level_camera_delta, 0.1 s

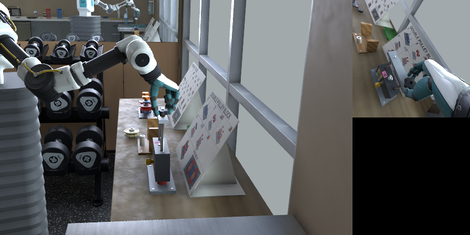R -36 386 1312, 1 100 -1, 74 0 67, 33, tips 15 22 124, 24 70 125, 6 69 125, -10 40 66, -22 39 59. Base. Camera 661, 1 30 95, 100 -2 0

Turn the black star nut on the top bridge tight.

R501500500500492500491t501512497i499496499m500497498r500500498l500500498 B500500500
